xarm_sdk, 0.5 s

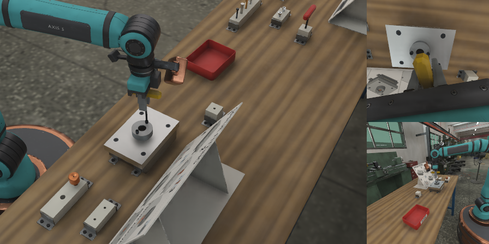R 451 361 159, 0 0 -100, -64 77 0, 17. Camera 1228 -81 1041, -55 41 -73, 58 82 2
arm.set_servo_cartesian([451.4, 361.1, 159.3, 179.9, 0.0, -140.1])
arm.set_gripper_position(134)

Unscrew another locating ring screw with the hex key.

arm.set_servo_cartesian([449.9, 364.7, 159.2, 179.8, -0.1, -208.2])
arm.set_gripper_position(7)
